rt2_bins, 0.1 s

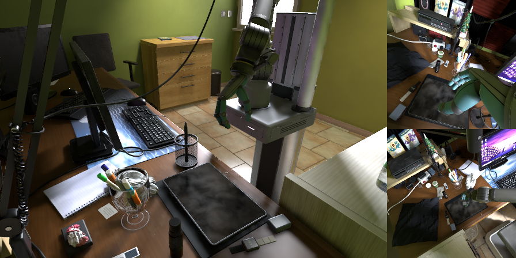R 411 274 258, -7 41 -91, 95 -25 -18, 45, tips 13 11 105, 18 69 106, 3 68 105. Camera 799 670 519, -48 -75 -46, -84 54 0

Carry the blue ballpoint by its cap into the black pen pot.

0 144 119 123 140 129 120 147 127 116 130 128 135 129 128 131 129
